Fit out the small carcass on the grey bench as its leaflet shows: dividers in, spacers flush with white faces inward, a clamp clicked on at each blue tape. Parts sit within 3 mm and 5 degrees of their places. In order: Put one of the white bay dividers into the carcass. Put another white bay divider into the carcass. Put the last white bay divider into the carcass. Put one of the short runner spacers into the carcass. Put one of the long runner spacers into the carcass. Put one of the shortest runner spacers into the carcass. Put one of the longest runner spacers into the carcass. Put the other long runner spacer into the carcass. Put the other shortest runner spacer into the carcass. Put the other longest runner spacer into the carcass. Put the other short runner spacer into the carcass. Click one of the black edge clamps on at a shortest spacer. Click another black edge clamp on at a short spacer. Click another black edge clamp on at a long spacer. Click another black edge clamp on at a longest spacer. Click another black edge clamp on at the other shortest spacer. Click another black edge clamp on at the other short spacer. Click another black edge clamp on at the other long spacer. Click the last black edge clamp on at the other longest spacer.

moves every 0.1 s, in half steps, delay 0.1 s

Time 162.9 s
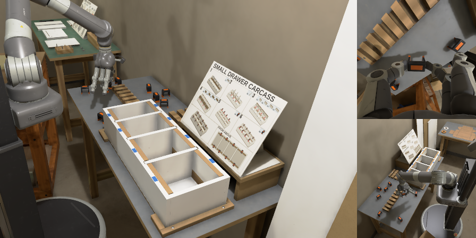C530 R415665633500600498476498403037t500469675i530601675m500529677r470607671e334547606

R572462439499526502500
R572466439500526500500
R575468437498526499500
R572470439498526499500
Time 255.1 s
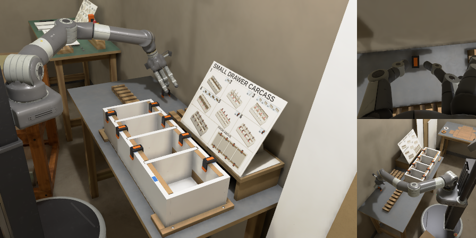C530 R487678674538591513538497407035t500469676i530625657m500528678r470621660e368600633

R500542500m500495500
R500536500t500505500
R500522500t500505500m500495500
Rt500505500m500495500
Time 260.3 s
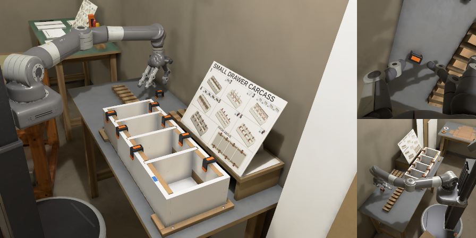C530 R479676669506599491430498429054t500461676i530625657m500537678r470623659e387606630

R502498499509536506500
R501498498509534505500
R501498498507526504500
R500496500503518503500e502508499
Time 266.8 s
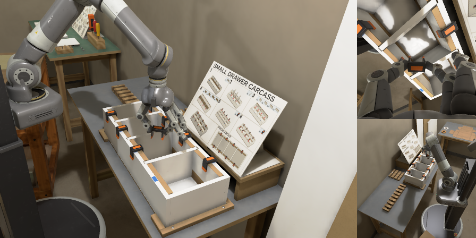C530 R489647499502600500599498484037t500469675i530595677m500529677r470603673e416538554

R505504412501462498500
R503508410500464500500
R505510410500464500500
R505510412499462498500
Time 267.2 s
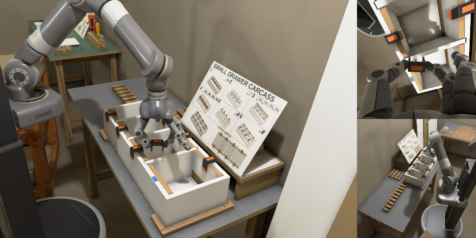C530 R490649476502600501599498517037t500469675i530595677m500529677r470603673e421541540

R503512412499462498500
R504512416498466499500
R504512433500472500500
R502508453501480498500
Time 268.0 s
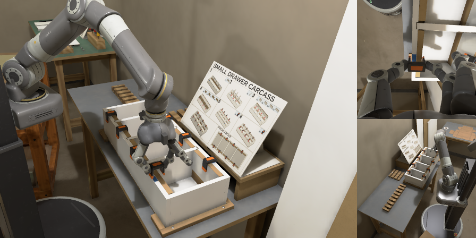C530 R491652452502600501587497550037t500469675i530595677m500529677r470603673e427549520

hold
R500498500500498500500
hold
R500500500
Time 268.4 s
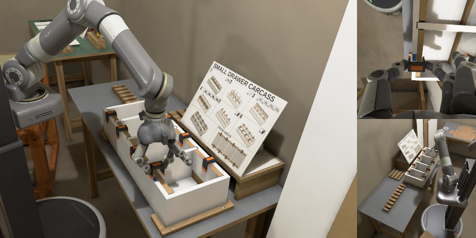C530 R491652452502600501586497550037t500469675i530595677m500529677r470603673e427549519

hold
hold
R498500501
hold
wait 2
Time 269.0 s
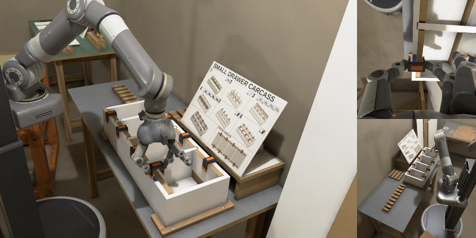C530 R491652452502600501586497550037t500469675i530595677m500529677r470603673e427549520

R501510502
R503520503498502499500
R501524502
R499524502
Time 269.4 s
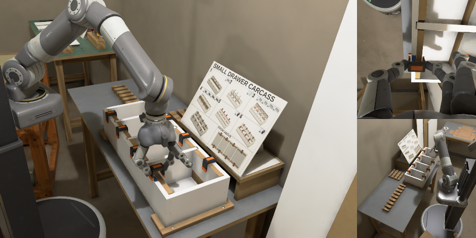C530 R492655452502600501587498549037t500469675i530595677m500529677r470603673e428549520

R498528501e512512503
R500532500
R500530500
R498526499
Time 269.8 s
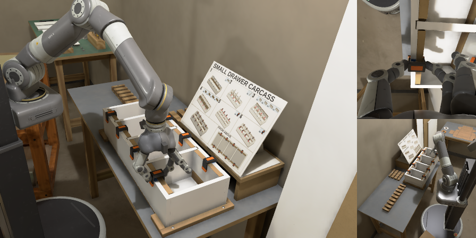C530 R492662453502600501587498549037t500469675i530595677m500529677r470603673e430552520

R498520499
R498518501
R499522502500500500500
R499524502
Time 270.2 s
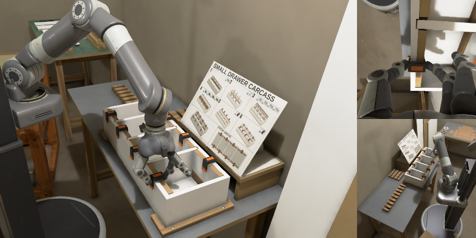C530 R492664452503600500587497550037t500470675i530595677m500530677r470603673e431553519

R498524501
R498522501
R499514502
R499506502
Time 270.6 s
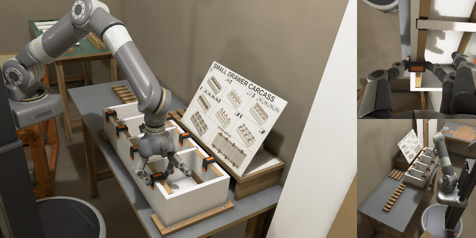C530 R492664452504600500587497550037t500470675i530595677m500530677r470603673e431553519

R498500501
R498496501
R498496501
hold
hold
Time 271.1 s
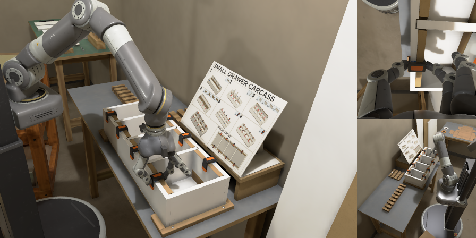C530 R492664452503600500587497550037t500470675i530595677m500530677r470603673e430553519

R500494500
R500492500
hold
R500492500
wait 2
Rt500515496m500477493r500503498
Rt500501500m500499500r500501500
Rt500499500m500501500
Rt500498500m500502500
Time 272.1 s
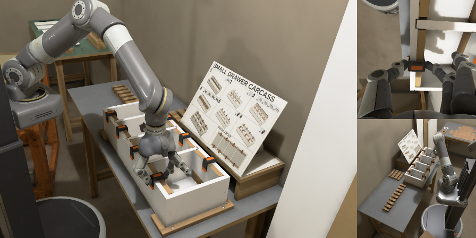C530 R492663452503600501587497550040t500468676i530595677m500531678r470603674e430553519

Rt500497499m500503499r500501500
Rt500495499i500509496m500505499r500506496
Rt500495500i500517491m500504500r500512491
Ri500521487r500508494
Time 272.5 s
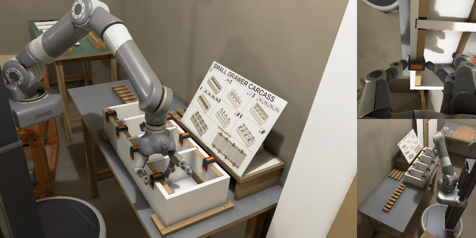C530 R492663452503600500587497550048t500464675i530599675m500535677r470605672e430553520

Ri500518487r500516488
Ri500512491r500512491
R499488502t500498500i500509493m500501500
R500464500r500505496
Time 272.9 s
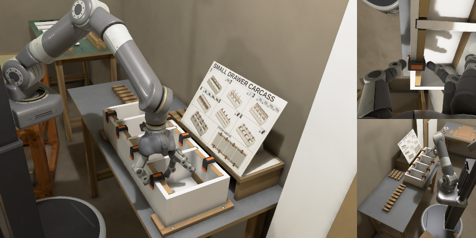C530 R492663452503600500587497550052t500462676i530619662m500537678r470616665e430553520

R493436502t500499500i500503497r500505496
R484418506r500505496
R474410512499500502500t500492500m500508500r500505495
R463412515i500504496
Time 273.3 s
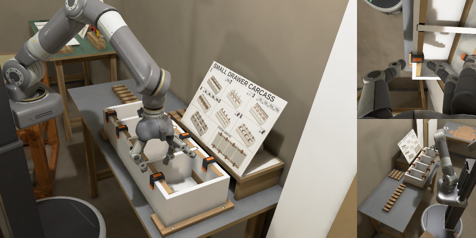C530 R489648453503600500587497550054t500460676i530622660m500538678r470621660e425547521

R457414515501500504500i500503497r500503497e458458524
R456414517
R462426517501500504500
R470448511i500503497
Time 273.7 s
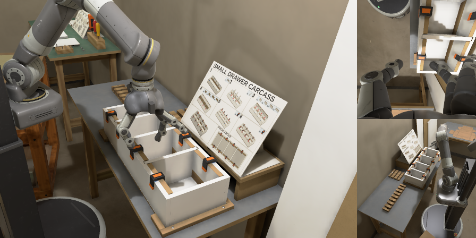C530 R481630456502600500587498550068t500453676i530621661m500545678r470624657e415536527

R482470506
R493486504i500503497
R498494501i500503497
Ri500503497
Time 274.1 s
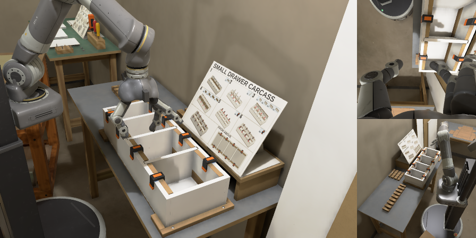C530 R477622458501600500587499550069t500453676i530619662m500545678r470625657e410532528

Ri500503497
Ri500503497
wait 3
Ri500506495
hold
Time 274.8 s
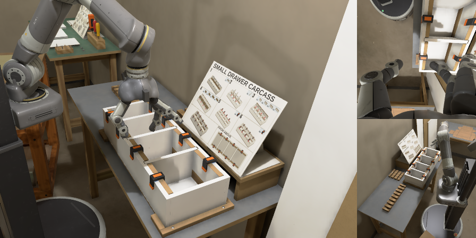C530 R477622458501600500587499550069t500453676i530615665m500545678r470625657e410532528

hold
Ri500505496
Ri500505496
Ri500505496
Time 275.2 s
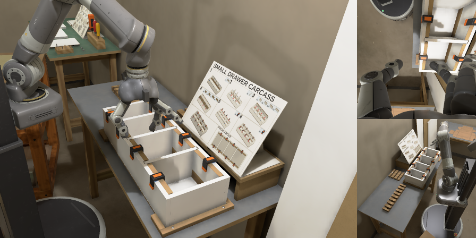C530 R477622458501600500587499550069t500453676i530619662m500545678r470625657e410532528

Ri500504496
hold
hold
hold
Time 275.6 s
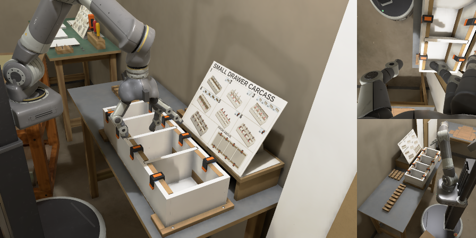C530 R477622458501600500587499550069t500453676i530623658m500545678r470625657e410532528

hold
hold
hold
hold
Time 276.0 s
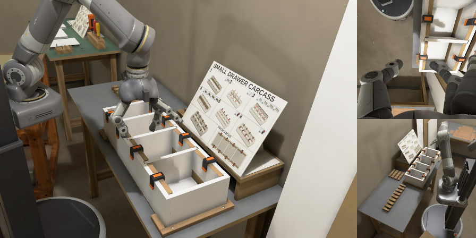C530 R477622458501600500587499550069t500453676i530624657m500545678r470625657e410532528

done
